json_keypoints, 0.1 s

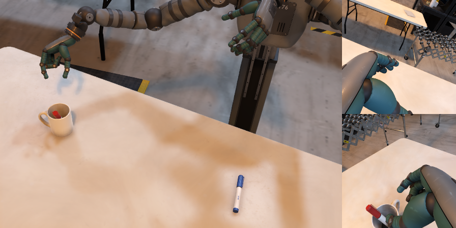R 397 -653 209, 66 23 -72, 33 -94 0, 28, tips 15 16 124, 15 77 126, 6 43 74, -10 40 66, -22 39 59. L 392 -114 499, 25 -79 -56, -94 -33 4, 96, tips 15 12 123, 21 -106 124, 4 -106 125, -13 -107 122, -28 -104 102. Camera 1306 -61 1120, -67 -14 -72, -25 97 4
{"right": {"points": [318.0, -680.5, 295.1, 389.2, -630.3, 209.1, 405.2, -676.0, 209.4], "thumb": [15.2, 16.5, 124.4], "index": [14.8, 76.8, 125.7], "middle": [6.5, 43.0, 73.7], "ring": [-10.1, 40.2, 66.0], "little": [-21.7, 38.9, 59.5]}, "left": {"points": [361.3, -19.8, 566.0, 337.1, -133.7, 501.2, 446.3, -94.8, 496.1], "thumb": [15.0, 12.0, 123.1], "index": [21.1, -105.6, 124.2], "middle": [4.0, -106.2, 125.3], "ring": [-12.6, -106.9, 121.5], "little": [-28.2, -104.4, 102.2]}}

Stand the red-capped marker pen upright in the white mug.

{"right": {"points": [317.5, -682.1, 296.2, 388.2, -631.2, 210.2, 404.6, -676.9, 210.4], "thumb": [14.4, 16.0, 124.4], "middle": [6.4, 43.2, 73.0], "ring": [-10.1, 40.3, 66.1], "little": [-21.5, 38.8, 59.5]}, "left": {"points": [361.4, -19.8, 565.8, 337.3, -133.8, 501.1, 446.5, -94.9, 496.0]}}
